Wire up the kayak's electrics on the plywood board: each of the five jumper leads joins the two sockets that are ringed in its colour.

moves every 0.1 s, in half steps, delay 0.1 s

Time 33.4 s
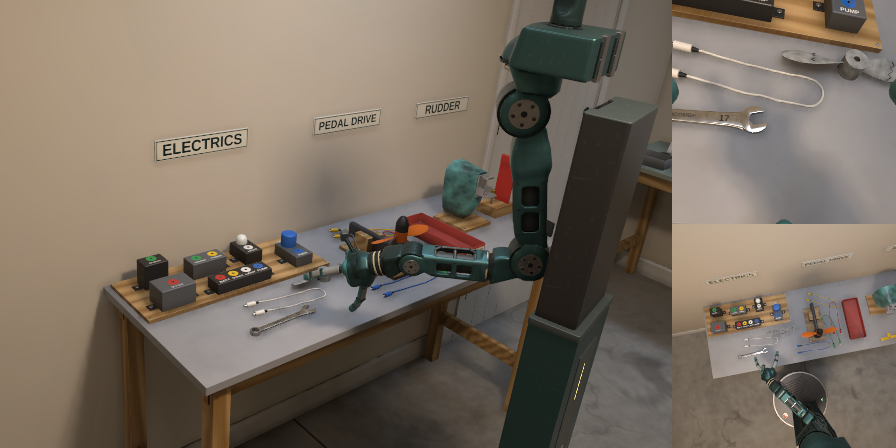C524 R523713640455564562588522541148t500416653i573542653m427542653e628667599

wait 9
R500496500
R501478503497502501500t500506500i495497500m505497500
R501458510495504501500t500512500i490494500m510494500
R500450528481514505500t500511500i490494500m510494500
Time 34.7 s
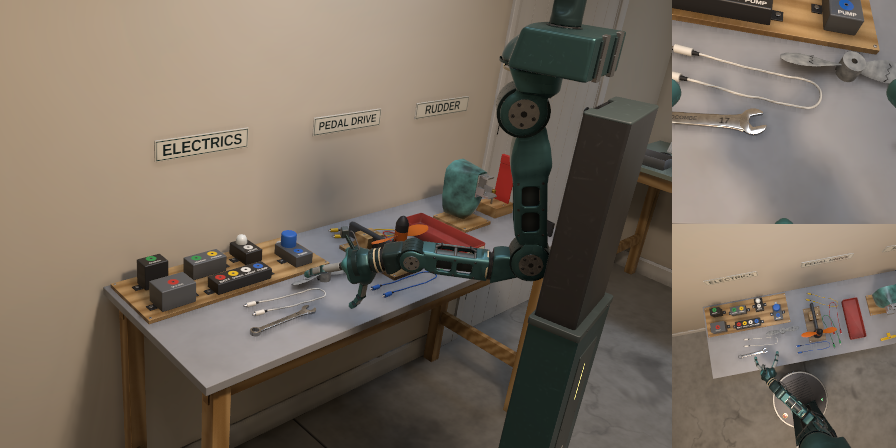C524 R523708641456565562589523540139t500422653i567539653m433539653e629667599

R501452545467522508500t500509500i491495500m509495500
R500460556460526509500t500506500i491495500m509495500
R498470562458524508500t500505500i491495500m509495500
R500476567455520508500t500505500i491495500m509495500
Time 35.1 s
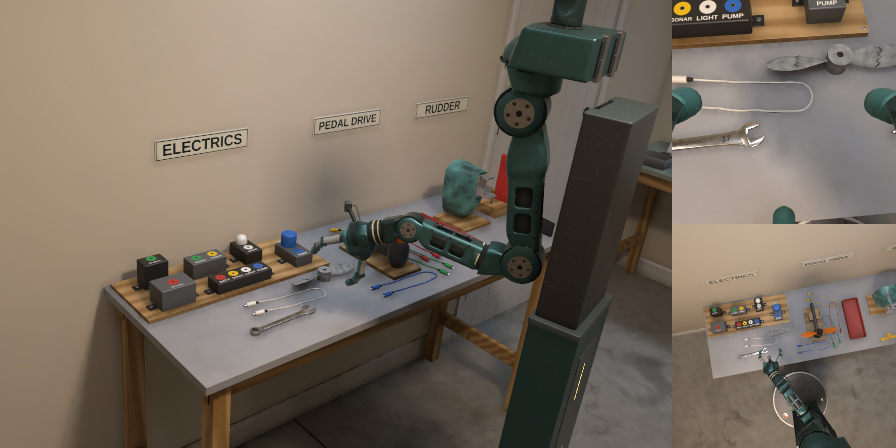C524 R524701649461577551592535519117t500432653i557533653m443533653e624667597

R503478569457516509500t500507500i491495500m509495500
R503480562467512508500t500508500i490494500m510494500
R503484550478508506500t500508500i490494500m510494500
R502490529489504503500t500508499i490494498m510494498
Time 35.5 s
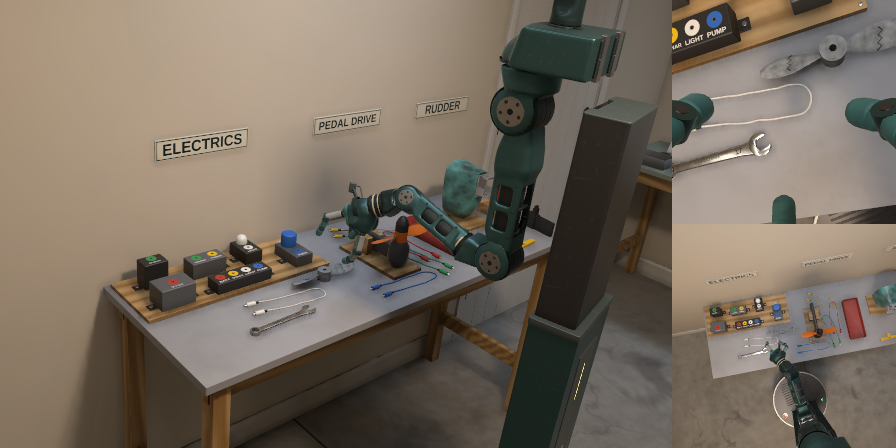C524 R524697663460586532590543498094t500440653i546526653m454526653e612669600

R501496510t500508500i490494493m510494493
R500500500500500500500t500508500i490494489m510494489
Rt500510499i489494486m511494486
Rt500512493i490494490m510494490
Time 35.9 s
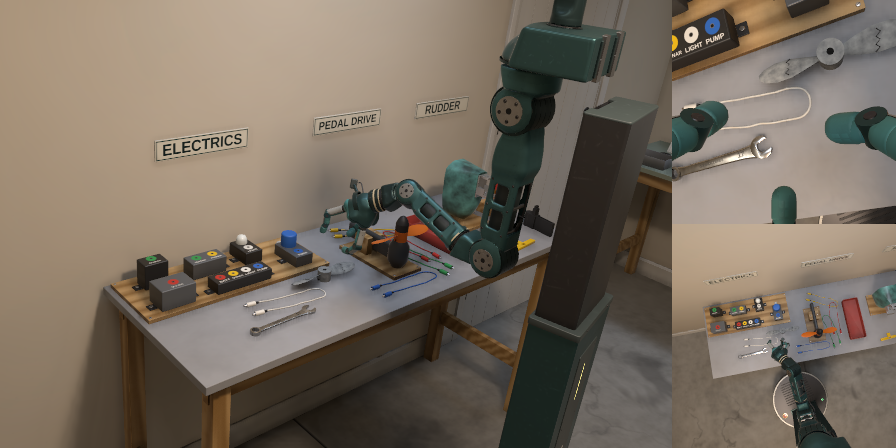C524 R524696665460587530590543496066t500451653i532518644m468519644e609669602

Rt500512489i491495495m509495495
Rt500512486i492495498m508495498 B502500502
Rt500511490i495497499m505497499 B509500508
Rt500509495i495497500m505497500 B521500519
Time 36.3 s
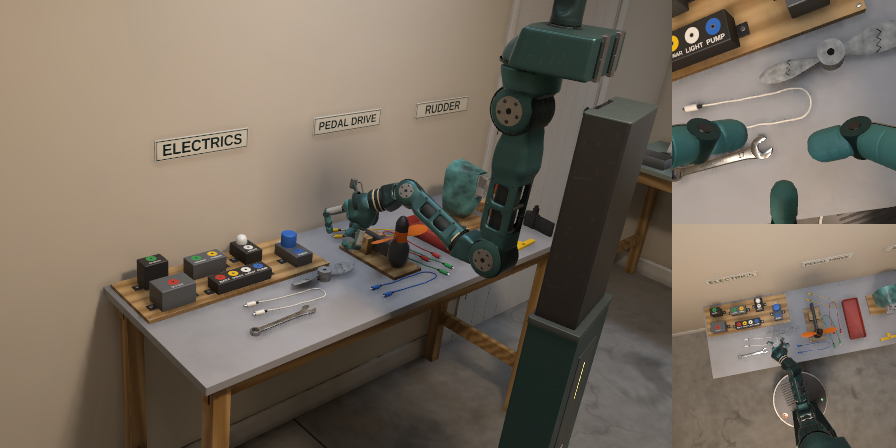C524 R524696665459586530590544496038t500467639i521512636m479512636e609669602

Rt500506499 B533501531
Rt500505500i498499500m502499500 B544502542
R489506503t500504500 B553502549
Rt500503499i499499499m501499499 B560503553
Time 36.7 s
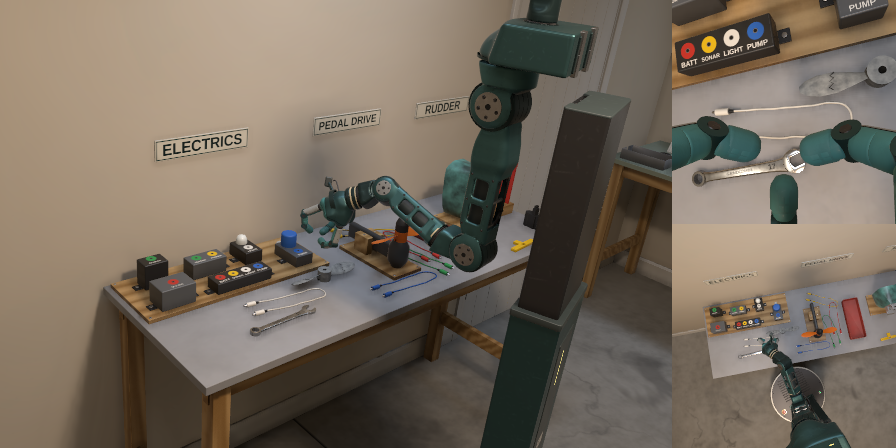C524 R504696663456586525590544506027t500475637i518510637m482510636e598669608

Rt500505497i494497496m506497496 B563503557
Rt500503500i500500501m500500501 B564503558
Rt500503499i496498498m504498498 B563503557
Rt500500502i503502502m497502502 B560503555
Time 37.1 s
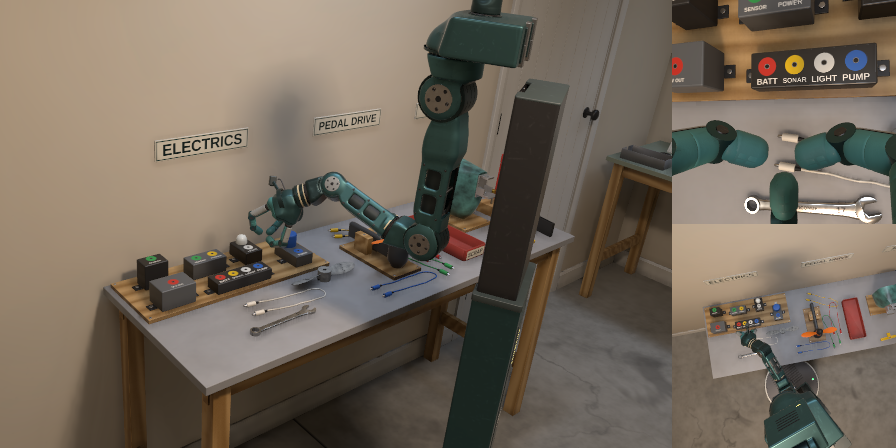C524 R470696655453586518588543521020t500480635i515509635m485509635e572669617

B553503549
Rt500499501 B545502540
B535501530
R507496500 B523501520
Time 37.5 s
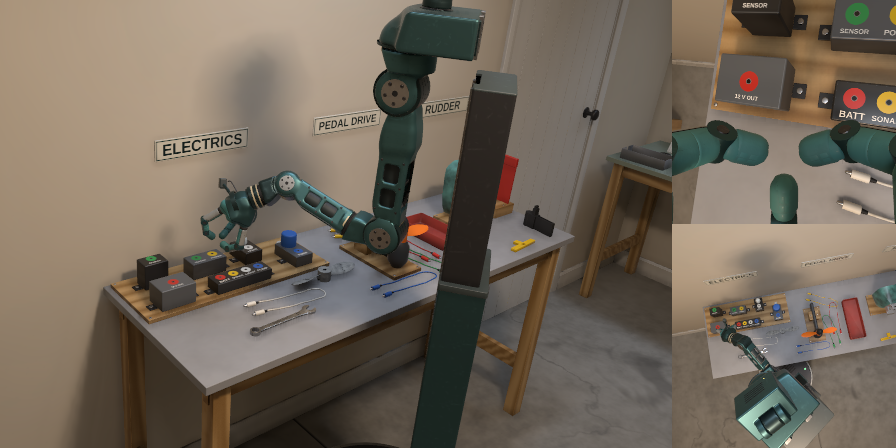C524 R443697645451587511584543533023t500480637i517510636m483510636e549669622

B510501510
hold
hold
hold
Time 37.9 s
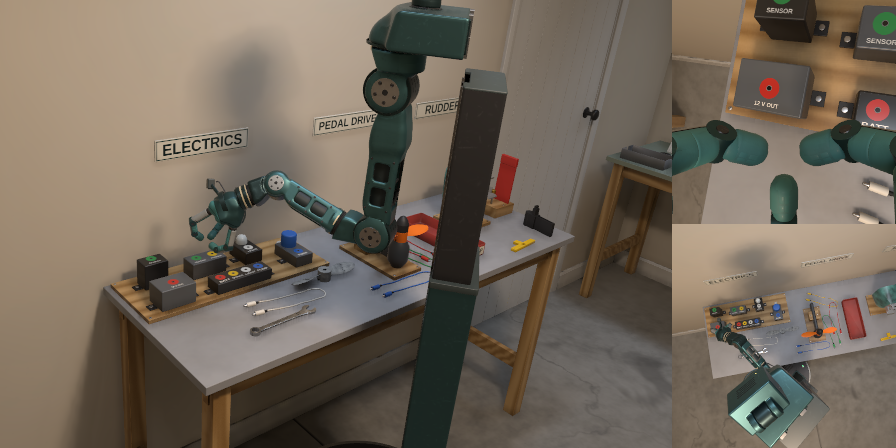C524 R439696643451586510583543535024t500480637i518510636m483510636e543669622

R499500502
hold
hold
hold
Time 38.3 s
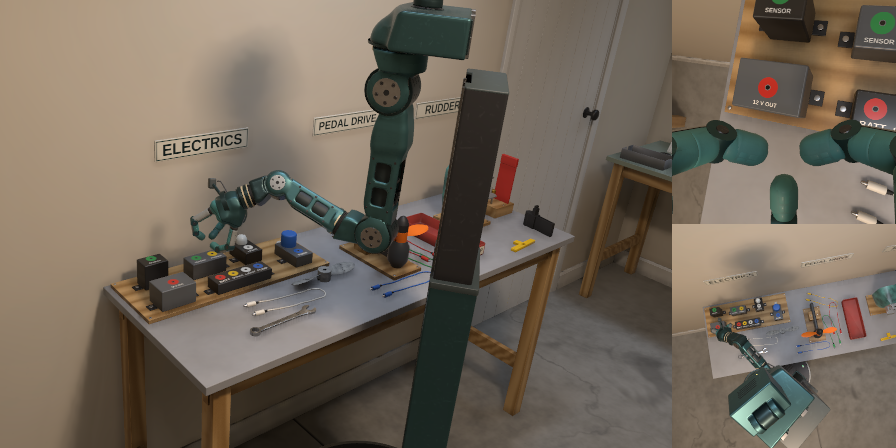C524 R439696643451587510583543535024t500480637i518510636m482510636e543669622

hold
R521492503501498498500 B500500500
R541490506503494495500
R565514508503486488500
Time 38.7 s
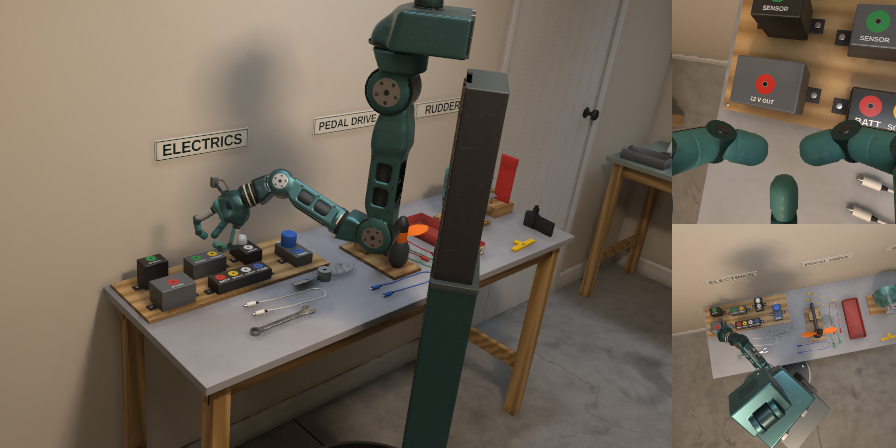C524 R442695643451587510583542536024t500480637i518510636m482510636e544669622

R582542511504476481500
R588558513501468479500
R588564513496464484500
R585568513489464491500
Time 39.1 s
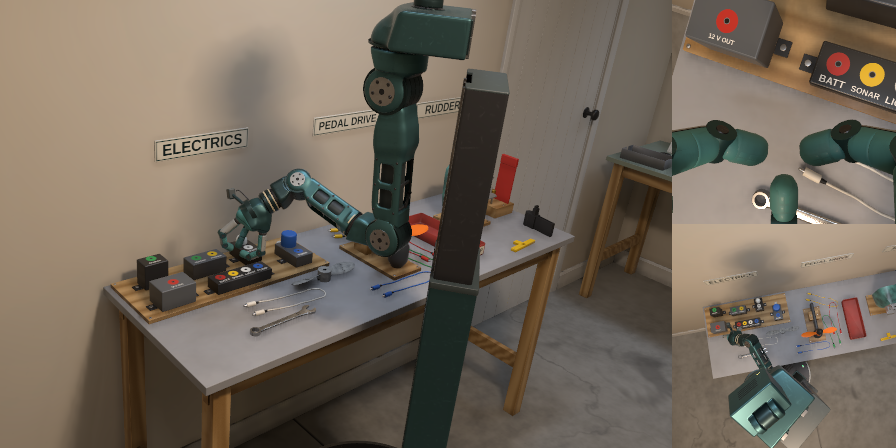C524 R459704645461592502579532552024t500480637i518510636m482510636e550669618

R582570511480468498500
R577574508474476505500
R571578505469486509500
R548574498470492508500
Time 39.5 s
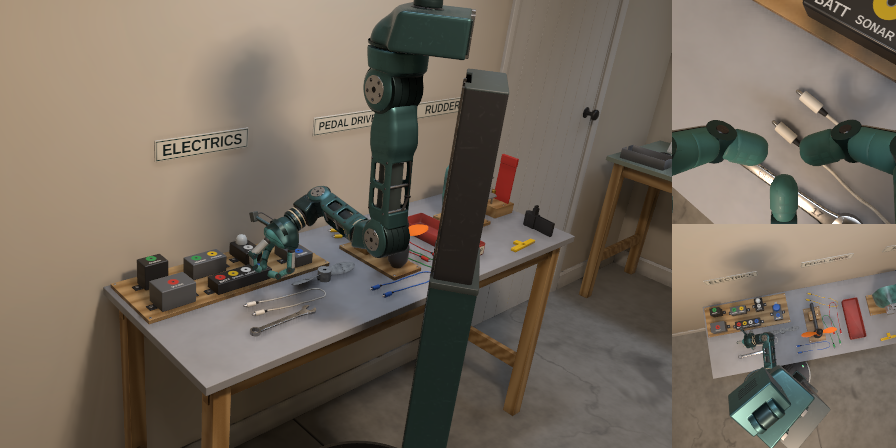C524 R477719647461590480566543562024t500480637i518510636m482510636e548669615

R520564493475496504500
R503548490484496500500
R494534490491496499500
R494518494
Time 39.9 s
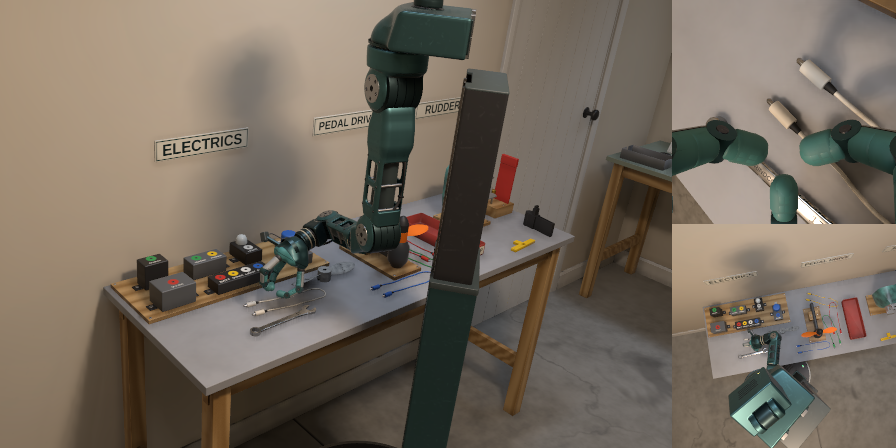C524 R481731645459584464562555556024t500480637i518510636m482510636e544669620

hold
R500500500
hold
R498502499
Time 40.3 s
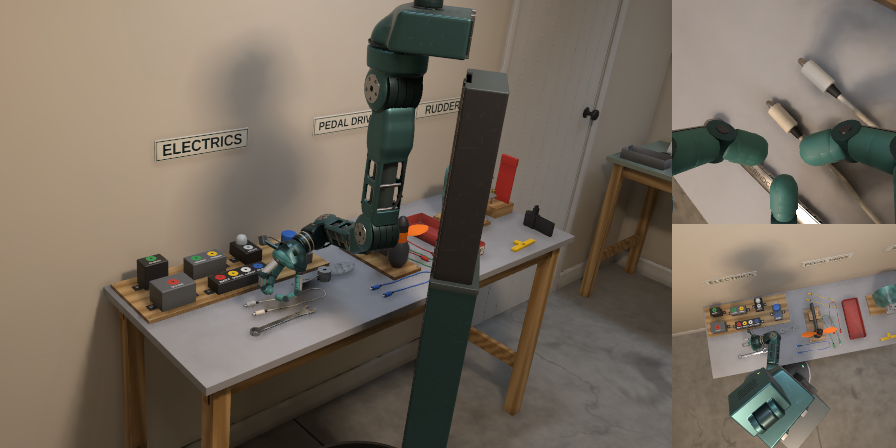C524 R480733644459584463562555556024t500480637i518510636m482510636e543669621

R492512493501502498500
R485520486
R481524484500502500500
R480524486
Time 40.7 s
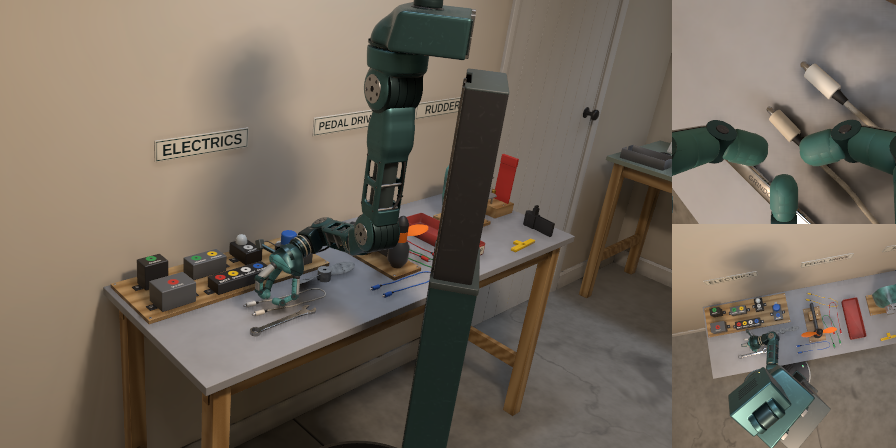C524 R478736642460584464563554556024t500480637i518510636m482510636e543669621

R486524489
R492524493
R497520498
R498514499
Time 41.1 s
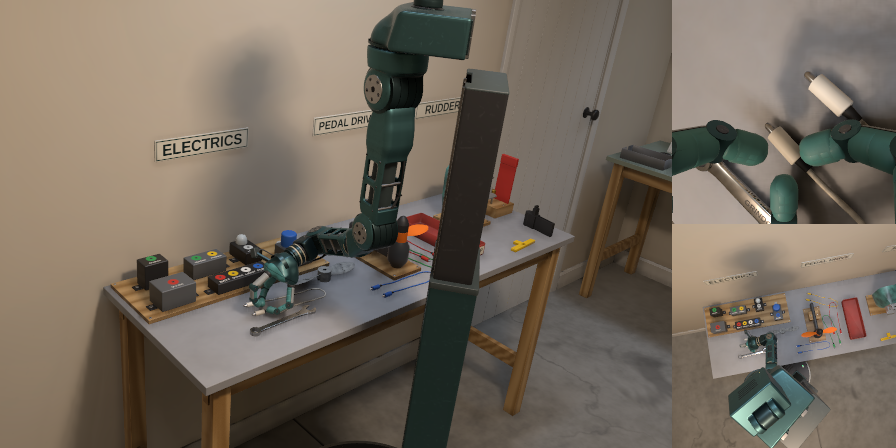C524 R476741640459584464563554555024t500480637i518510636m482510636e542669623

hold
R500504500t500504500i498499500m502499500
R500506500t500506500i496498500m504498500
R500510500i496498500m504498500
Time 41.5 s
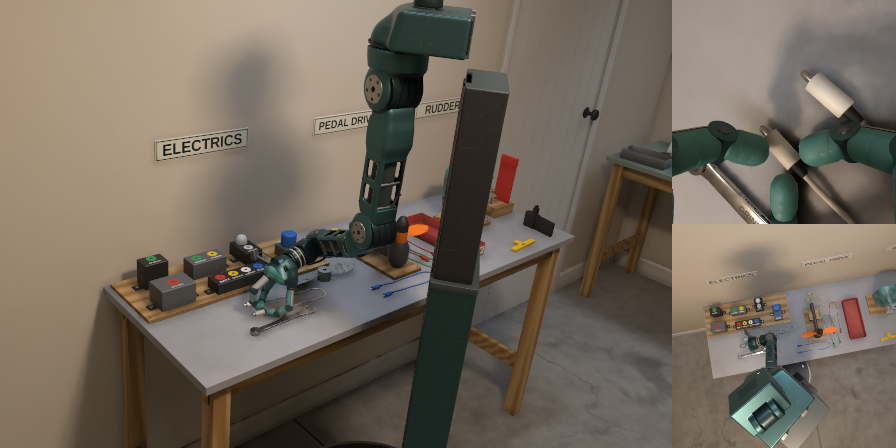C524 R475743640459584464563554555021t500482637i517510636m483510636e541669624

Rt500504500i496498500m504497500
R501506498501500498500t500504500i496498500m504498500
Rt500499500i496498500m502499500
Ri496498500m499500500
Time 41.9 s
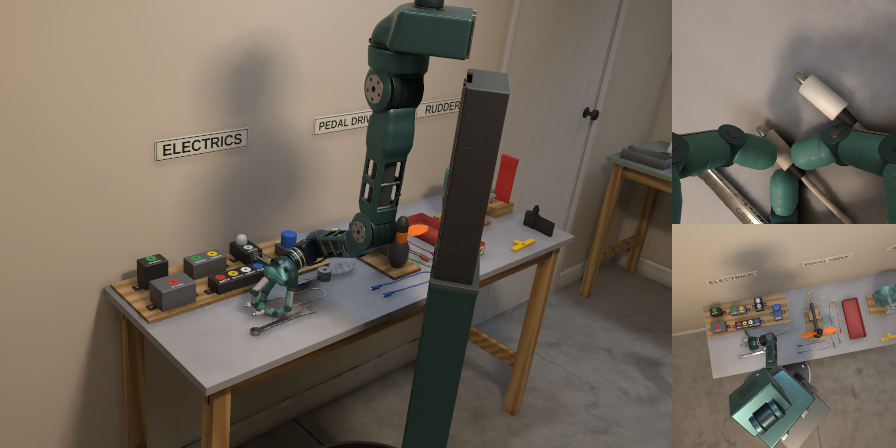C524 R476743640459584465563554555012t500486637i512507637m487508637e541669624

Rt500502499i497498498m504498498
R498504499t500504498i496498496m505497497
hold
R498502499
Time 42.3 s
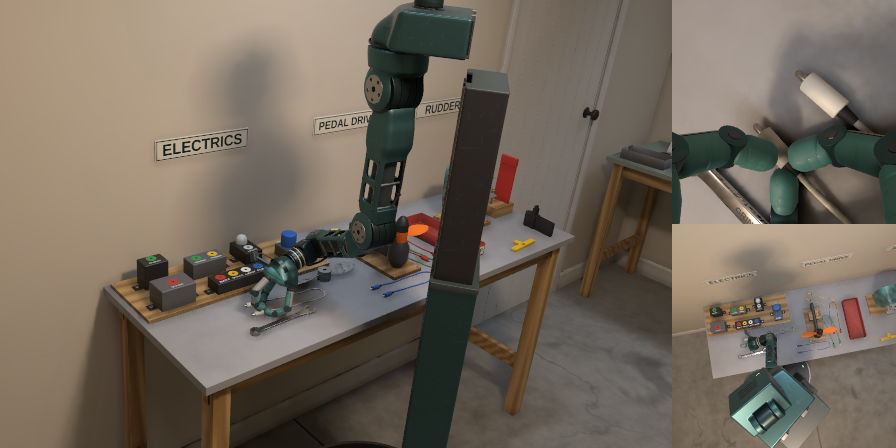C524 R476743640460584465564554555009t500487635i510506636m488507636e541669624

R498488499t500501500i497499499
R498474499m504498497
R501470498t500502500i496498498m505497497
R503474499t500503499i495497497
